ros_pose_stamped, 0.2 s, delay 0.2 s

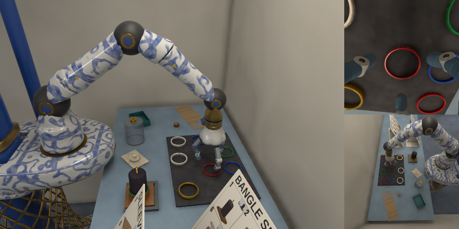R 595 -47 62, 1 0 -100, 94 -35 1, 77, tips 0 -46 147, 40 23 147, -40 23 147. Base. Camera 395 -754 673, 7 86 -50, 100 -9 -2
pose: {position: {x: 0.5949, y: -0.0466, z: 0.0616}, orientation: {x: 0.820, y: 0.572, z: 0.004, w: 0.005}}
gripper: {position: 0.0769}
thumb: {thumb_x: 0.0000, thumb_y: -0.0465, thumb_z: 0.1467}
index: {index_x: 0.0403, index_y: 0.0229, index_z: 0.1466}
middle: {middle_x: -0.0403, middle_y: 0.0231, middle_z: 0.1467}
base: {forward: 0.0000, left: 0.0000, turn_left: 0.000}

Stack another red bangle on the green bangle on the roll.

pose: {position: {x: 0.5984, y: -0.0529, z: 0.0314}, orientation: {x: 0.778, y: 0.628, z: 0.004, w: 0.006}}
gripper: {position: 0.0755}
thumb: {thumb_x: 0.0000, thumb_y: -0.0459, thumb_z: 0.1467}
index: {index_x: 0.0395, index_y: 0.0231, index_z: 0.1465}
middle: {middle_x: -0.0395, middle_y: 0.0232, middle_z: 0.1467}
base: {forward: 0.0000, left: -0.0001, turn_left: 0.000}
